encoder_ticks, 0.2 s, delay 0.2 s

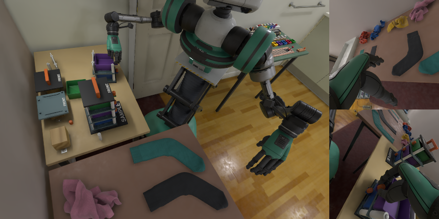R joints -39 35 51 125 89 -84 -67, 267 -408 915, 10 -4 -99, 55 83 3, 8, tips 15 34 124, 25 56 126, 6 58 126, -10 43 56, -22 42 51. L joints -2 44 39 127 56 -98 3, 380 430 1045, 0 0 -100, -100 0 0, 96, tips 15 12 123, 21 -106 124, 4 -106 126, -13 -107 122, -28 -104 102. Torso joints 295. Base. Camera 833 205 1599, -56 -22 -80, -58 80 18
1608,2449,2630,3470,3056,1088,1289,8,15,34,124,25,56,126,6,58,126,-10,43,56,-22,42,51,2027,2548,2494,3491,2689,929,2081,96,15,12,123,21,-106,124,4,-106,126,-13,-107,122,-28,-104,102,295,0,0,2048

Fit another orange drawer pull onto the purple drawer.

1609,2450,2631,3471,3057,1087,1290,14,15,31,125,25,60,126,6,61,126,-10,43,56,-22,42,50,2027,2548,2494,3491,2689,929,2081,96,15,12,123,21,-106,124,4,-106,126,-13,-107,122,-28,-104,102,295,0,0,2048
